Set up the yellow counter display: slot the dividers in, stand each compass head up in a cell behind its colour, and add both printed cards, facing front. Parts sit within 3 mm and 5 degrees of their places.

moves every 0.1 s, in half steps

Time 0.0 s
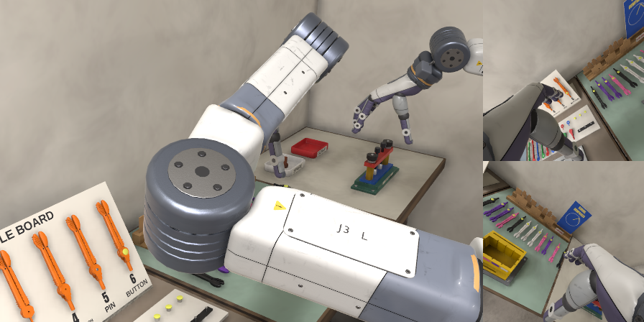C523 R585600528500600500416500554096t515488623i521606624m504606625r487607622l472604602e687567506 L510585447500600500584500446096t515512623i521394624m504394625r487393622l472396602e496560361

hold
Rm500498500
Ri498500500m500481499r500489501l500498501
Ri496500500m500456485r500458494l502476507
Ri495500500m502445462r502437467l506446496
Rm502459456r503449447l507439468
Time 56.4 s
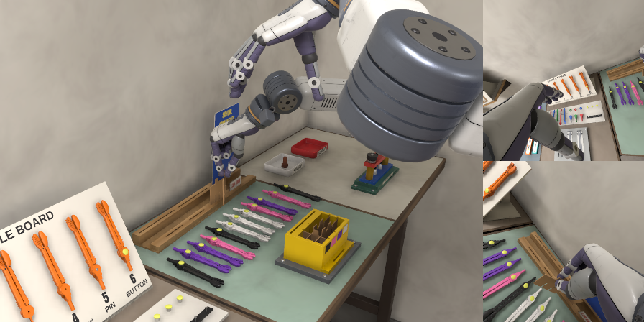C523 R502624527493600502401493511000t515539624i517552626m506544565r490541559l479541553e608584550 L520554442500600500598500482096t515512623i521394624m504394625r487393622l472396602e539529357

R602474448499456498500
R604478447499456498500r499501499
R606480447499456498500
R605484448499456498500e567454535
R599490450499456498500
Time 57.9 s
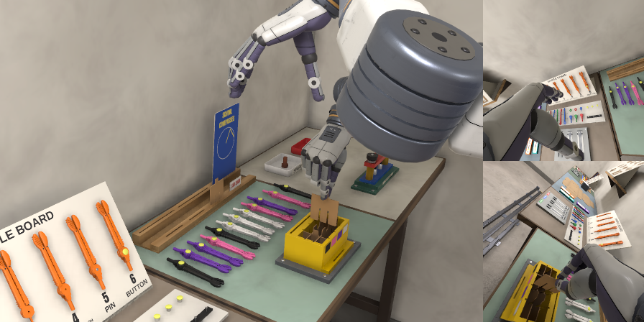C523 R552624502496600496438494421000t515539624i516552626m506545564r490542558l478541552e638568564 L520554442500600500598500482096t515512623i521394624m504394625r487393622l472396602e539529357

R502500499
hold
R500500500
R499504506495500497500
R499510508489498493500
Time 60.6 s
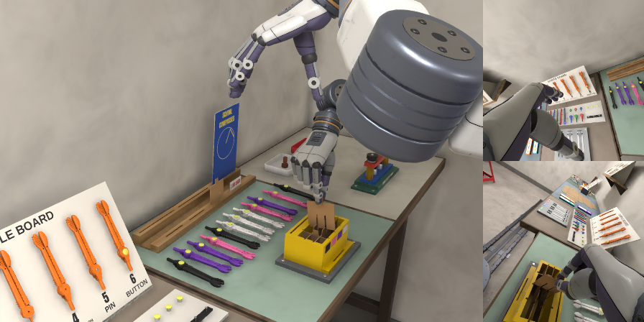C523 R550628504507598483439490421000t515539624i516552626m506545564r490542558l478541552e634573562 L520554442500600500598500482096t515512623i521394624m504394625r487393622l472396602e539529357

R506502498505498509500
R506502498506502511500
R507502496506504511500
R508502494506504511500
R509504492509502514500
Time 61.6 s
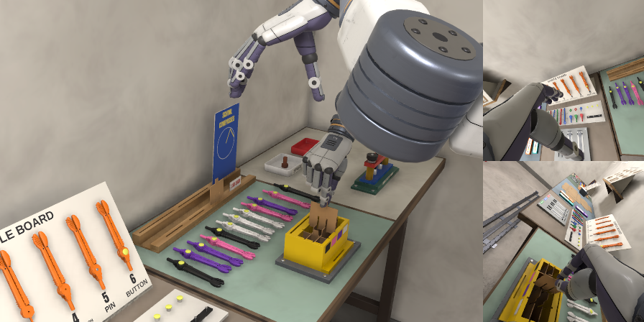C523 R553629502491599492440489421000t516539624i517552626m506545564r490542558l478541552e640569564 L520554442500600500598500482096t515512623i521394624m504394625r487393622l472396602e539529357

R497508503497500497500
R495518504496500493500
R497534503
R498546501
R500554500
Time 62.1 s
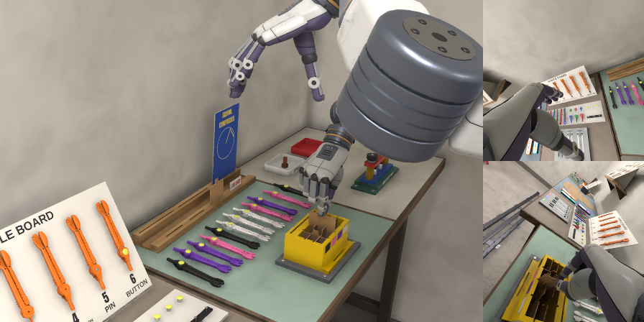C523 R552636503495599490440489421000t516539624i517552626m506545564r490542558l478541552e639572563 L520554442500600500598500482096t515512623i521394624m504394625r487393622l472396602e539529357

R500554500
R498542501500500500500
R500530500
R500514503
R498506501
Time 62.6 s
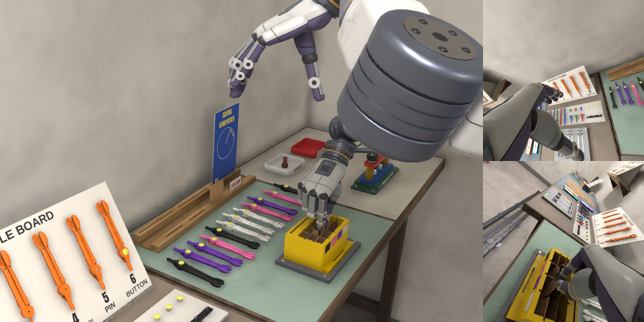C523 R552643503495599490440489421000t516539624i517551626m506545564r490542558l478541552e638576561 L520554442500600500598500482096t515512623i521394624m504394625r487393622l472396602e539529357

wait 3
Rt500504499i500497499
Rt499500500i500501500
Rt500498500i500502500
Rt500496500i499504500
Rt500493500i498514501m500499503r500500502l500500502
Rt499492500i498513499m500499505r500499504l500500503
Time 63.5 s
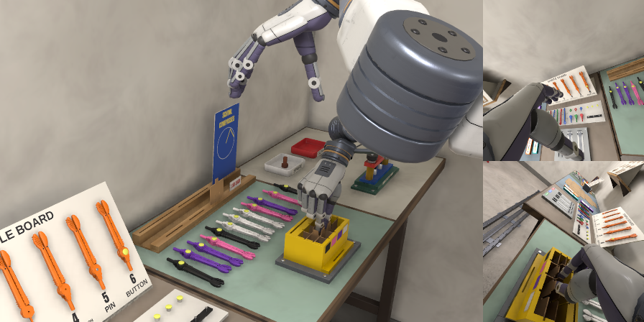C523 R552644503495599490440489421002t516533624i516557626m506544566r490542559l478541553e638577561 L520554442500600500598500482096t515512623i521394624m504394625r487393622l472396602e539529357

Ri499513498m500499507l500498505
Rt499499500i499510498m500499504r500500504
R497492500t500503500m500499504l500500502
R497484500m500500502r500500502l501500502
R497470500t500504499i499504501m500500502r500499503
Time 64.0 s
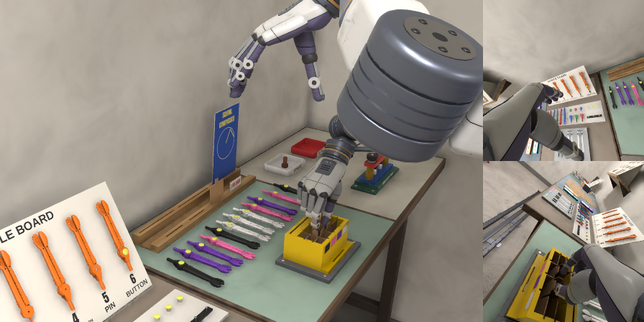C523 R552642503495599490440489421007t515532624i515567624m506543573r490541564l478540558e638576561 L520554442500600500598500482096t515512623i521394624m504394625r487393622l472396602e539529357

R498458501t500507498i500497500m500500499r500499500l501499499
R495454507500506500500m500500497r500500497l501500497e502472509
R489458512499514498500i501495500r500500497
R476466522499524498500m500500497r500500497l501500498
R467474529499532498500t500495502i500500502m500500504r500500504l500499504
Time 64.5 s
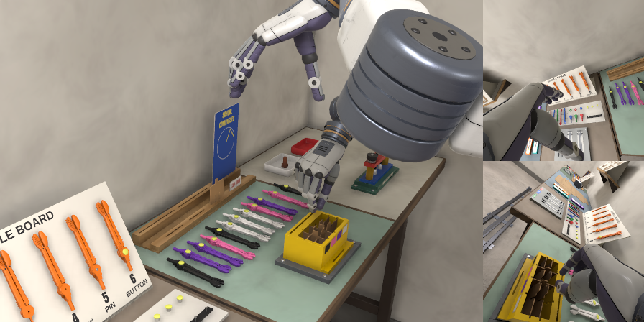C523 R549633506494599491431489428000t515538623i516563624m506543569r490540562l479539556e639571563 L520554442500600500598500482096t515512623i521394624m504394625r487393622l472396602e539529357

R456480538500538497500i499500501
R450486543500540497500i500498501l500500503
R444490551500542497500t500501499i500497499r500500501
R439494555500542497500t500499500i500497500
R433498560500544497500
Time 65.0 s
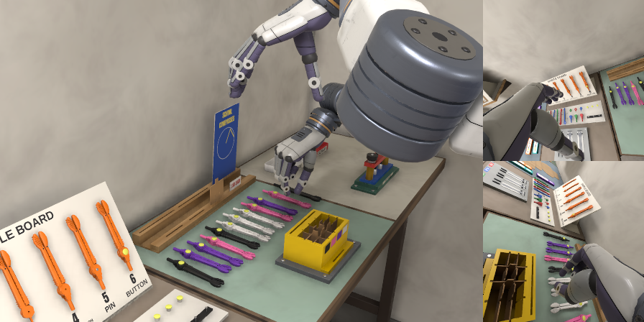C523 R536630518494600492411491456003t515534624i516561625m506543574r490540566l479539559e636572563 L520554442500600500598500482096t515512623i521394624m504394625r487393622l472396602e539529357

R431502561502542499500
R430506562502542499500
R428510564502542499500
R428510564502544499500
R428512564504544499500
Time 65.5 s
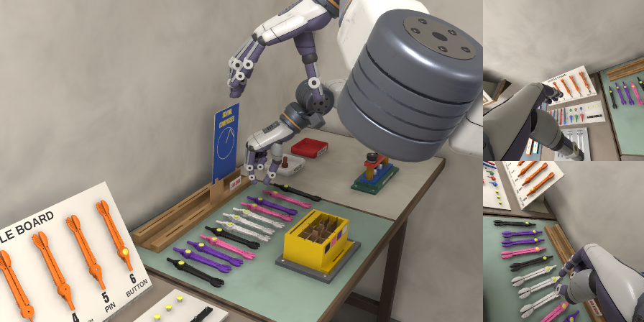C523 R519631534494600495401493490003t515533624i516561625m506543574r490540566l479539559e627578559 L520554442500600500598500482096t515512623i521394624m504394625r487393622l472396602e539529357

R430512562504544499500
R431514561504542499500
R436514557503542500500
R441514554504542502500e446516472
R448514547506542501500e448512470
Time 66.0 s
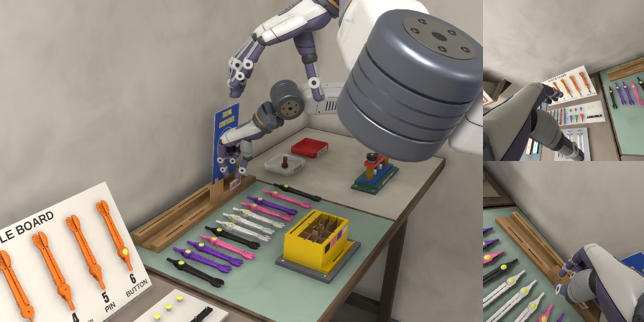C523 R503635548493600500404493526003t515533624i516561625m506543574r490540566l479539559e614584553 L520554442500600500598500482096t515512623i521394624m504394625r487393622l472396602e539529357

R453512541506542501500
R460510533503538500500
R467510527503532500500
R478506518503522500500
R492504509
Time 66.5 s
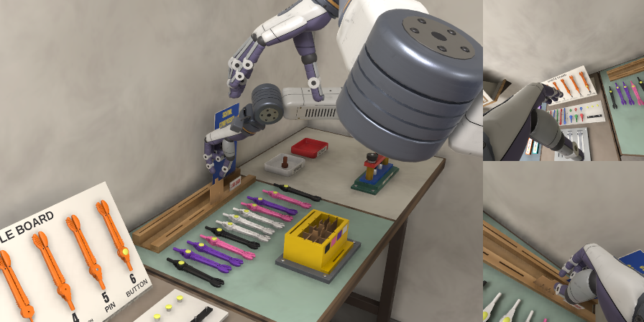C523 R495637555494600503414493550003t515533624i516561625m506543574r490540566l479539559e603586546 L520554442500600500598500482096t515512623i521394624m504394625r487393622l472396602e539529357

hold
hold
hold
R497512500
R496522501
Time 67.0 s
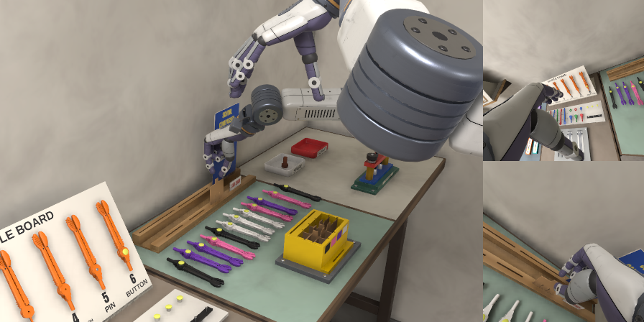C523 R495638556494600504414493550003t515533624i516561625m506543574r490540566l479539559e602586545 L520554442500600500598500482096t515512623i521394624m504394625r487393622l472396602e539529357

R497528503
R500524503
R500518500
R500512500
R500506500
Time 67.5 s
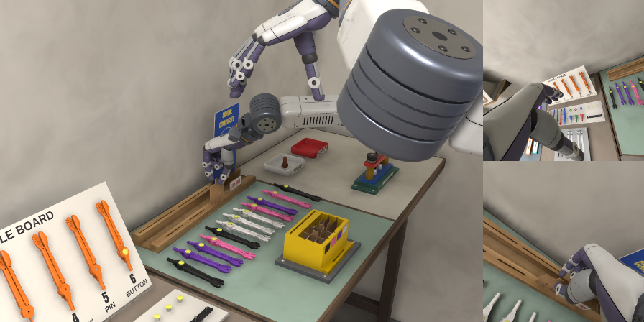C523 R495643556494600504414493550003t515533624i516561625m506543574r490540566l479539559e602588544 L520554442500600500598500482096t515512623i521394624m504394625r487393622l472396602e539529357

hold
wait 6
Rt500505500i501495500
hold
Rt500505500i501495500
Rt500505500i500495500
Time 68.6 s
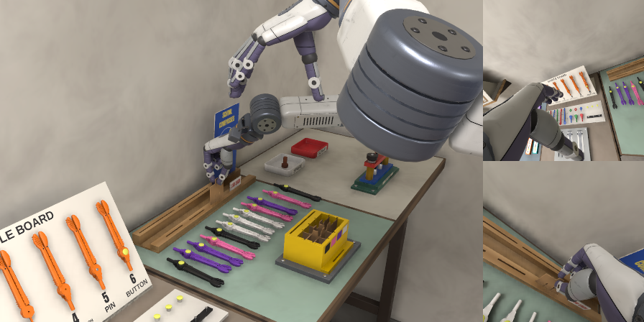C523 R495643556494600504414493550000t515538624i517556626m506543574r490540566l479539559e602588544 L520554442500600500598500482096t515512623i521394624m504394625r487393622l472396602e539529357

Rt500505500i500495500
hold
Rt500504498i501495498m500500499r500500499
Rt501507497i502492497m500500497r500500497l500500497
Ri501493497l501500497
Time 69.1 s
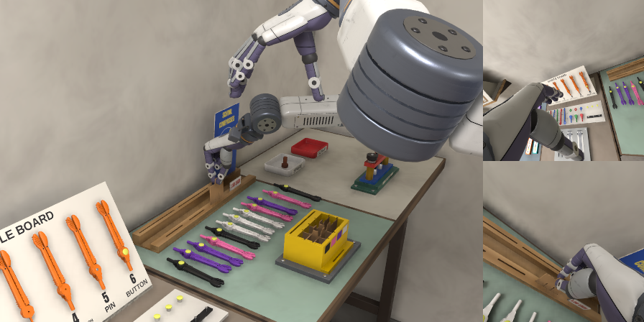C523 R495643556494600504414493550000t515540624i517553626m506543573r490540565l479539559e602588544 L520554442500600500598500482096t515512623i521394624m504394625r487393622l472396602e539529357

Rt500509497i501491497m500500497r500500497
R502494499m500500497r500500497l501501498
R502488499m500500497l500500498
R500476500t501508498m500500497r500500497l500500498
R498462501m500500497l500500498
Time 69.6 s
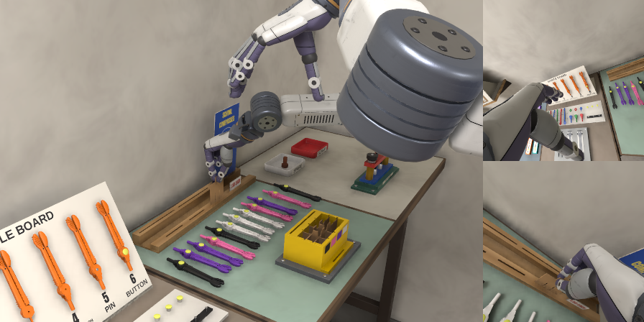C523 R495641556494600504414493550000t515540624i516553626m506543568r490540561l479539555e602588544 L520554442500600500598500482096t515512623i521394624m504394625r487393622l472396602e539529357

R506452498500494500500
R518452490499486498500m500501498r500501498l500501498
R533456483499476498500
R545462476500468500500
R557466469500462500500m500500499r500502499l500501500e562472545
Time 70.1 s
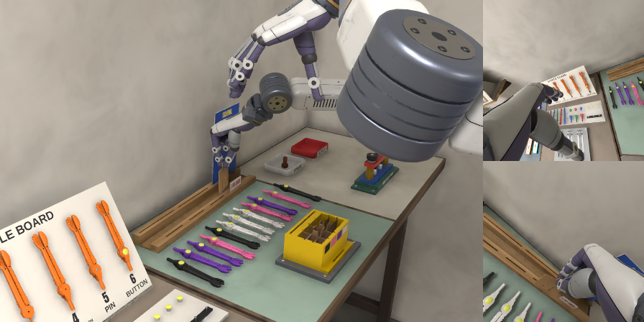C523 R500630553494600503408493538000t515540625i516553626m506544565r490541558l478540552e609583550 L520554442500600500598500482096t515512623i521394624m504394625r487393622l472396602e539529357

R566468461499458498500
R571472458499458498500
R579476454499456498500
R583478450500458500500
R588480446499456498500
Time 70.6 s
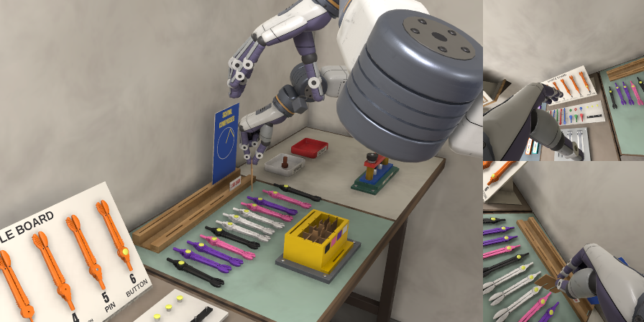C523 R518623542493600501400493503000t515540625i516553626m506544564r490543557l478541552e626575560 L520554442500600500598500482096t515512623i521394624m504394625r487393622l472396602e539529357

R588484444499456498500
R588488444499456498500
R585492443499458498500
R584494442499456498500
R580496443499456498500
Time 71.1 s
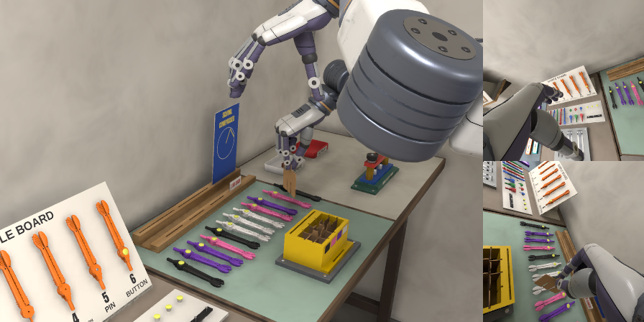C523 R539620528494600499406494468000t515540625i516553626m506544564r490543557l478541552e641564565 L520554442500600500598500482096t515512623i521394624m504394625r487393622l472396602e539529357

R575500444499456498500
R566502448499458498500
R558506450499456498500
R546510452499458498500
R536514455499460498500
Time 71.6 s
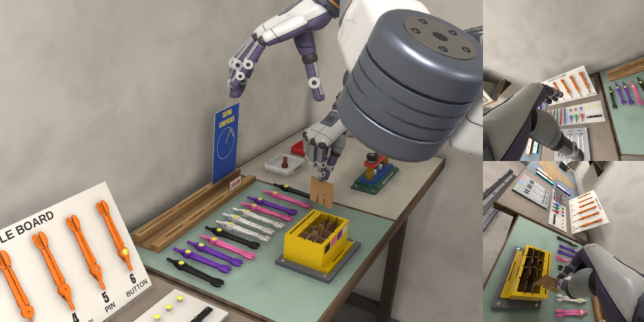C523 R554621515495600497423495436000t515540625i516553626m506544564r490543557l478541552e647558566 L520554442500600500598500482096t515512623i521394624m504394625r487393622l472396602e539529357

R521514462499466498500
R508516468499470498500
R501514479500480500500
R498508488500490500500
hold
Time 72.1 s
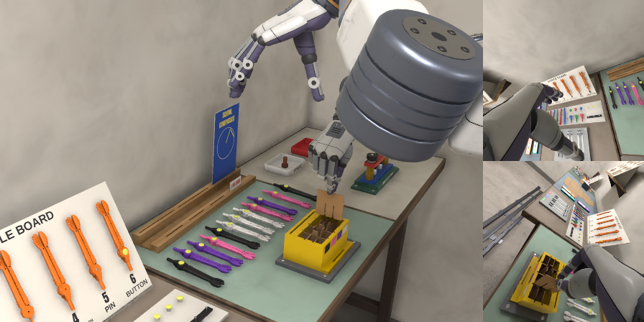C523 R557624508496600496439495421000t515540625i516553626m506544564r490543557l478541552e644563565 L520554442500600500598500482096t515512623i521394624m504394625r487393622l472396602e539529357

hold
hold
R498502504495502497500
R498506507491502495500
R498510510487504493500
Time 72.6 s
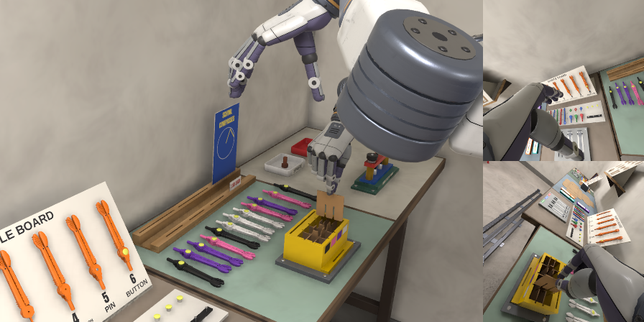C523 R557625509499600492438493422000t515540625i516553626m506544564r490543557l478541552e644563565 L520554442500600500598500482096t515512623i521394624m504394625r487393622l472396602e539529357

R499512508488504492500
R497512505490502490500t502509497i501492497
R495512504494500492500
R494510502495500494500
R497508503
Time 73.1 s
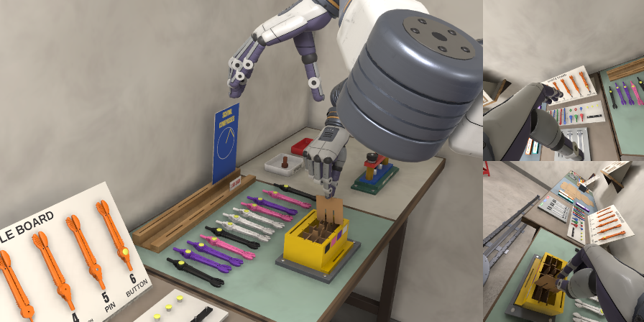C523 R556627510505599485436491423000t515541625i516553626m506544564r490543557l478541552e642566564 L520554442500600500598500482096t515512623i521394624m504394625r487393622l472396602e539529357

R498504501
hold
hold
R496500501499498498500
R494500502497496497500
R493500501
